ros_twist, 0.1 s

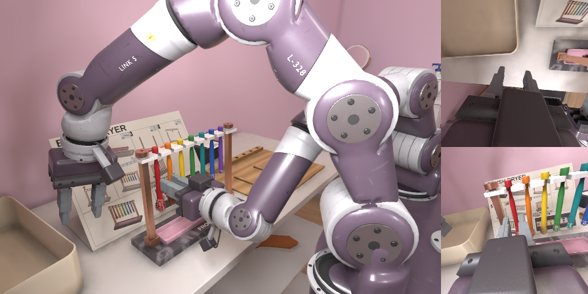R 451 220 190, 100 0 0, 0 -100 -1, 20. L 468 411 204, 24 12 -96, -16 -97 -16, 42. Base. Camera -13 567 486, 63 -70 -35, -75 -67 -1

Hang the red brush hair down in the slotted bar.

right_twist: {linear: {x: 0.000, y: 0.000, z: 0.000}, angular: {x: 0.00, y: 0.00, z: 0.00}}
right_gripper: {position: 0.020}
left_twist: {linear: {x: 0.000, y: 0.000, z: 0.000}, angular: {x: 0.00, y: 0.00, z: 0.00}}
left_gripper: {position: 0.042}
cmd_vel: {linear: {x: 0.000, y: 0.000}, angular: {z: 0.00}}
